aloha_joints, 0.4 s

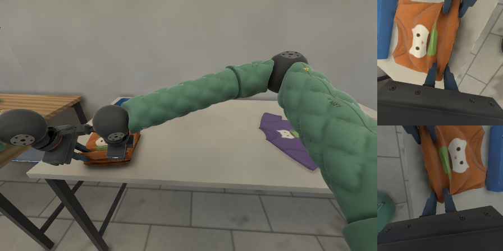R joints 105 11 -97 121 -111 76 18, 574 226 67, 44 24 -86, 88 6 47, 18. L joints 128 83 -124 142 75 -67 -27, 565 351 66, 48 -15 -87, -88 -6 -47, 18. Torso joints 461. Base. Camera 149 2 442, 85 -4 -53, -4 -100 0
[2.239, 1.455, -2.157, 2.473, 1.315, -1.171, -0.479, 0.16, 1.824, 0.184, -1.698, 2.104, -1.940, 1.318, 0.318, 0.16, 0.461, 0.000, 0.000, 0.000]

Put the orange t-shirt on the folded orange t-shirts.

[2.240, 1.455, -2.155, 2.471, 1.322, -1.173, -0.481, 0.27, 1.825, 0.184, -1.697, 2.103, -1.937, 1.319, 0.317, 0.27, 0.461, 0.000, 0.000, 0.000]
